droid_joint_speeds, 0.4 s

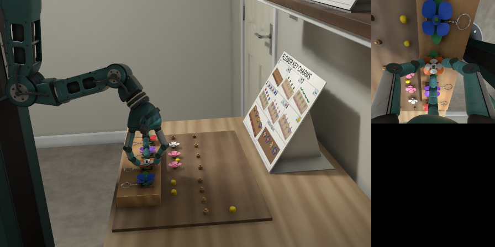R joints -7 -16 120 -14 -67 -160, 347 6 76, -2 -1 -100, -98 21 1, 43, tips 0 -29 152, 26 15 152, -26 15 152. Torso joints 784. Base. Camera 707 -1031 592, -21 91 -36, 98 21 -5

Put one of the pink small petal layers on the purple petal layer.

[-0.01, 0.01, 0.04, 0.01, -0.05, -0.02, 0.71, 0.000, 0.000, 0.000, 0.000, 0.000, 0.000, 0.000, 0.000, 0.000, 0.000, 0.000, 0.000, 0.000]
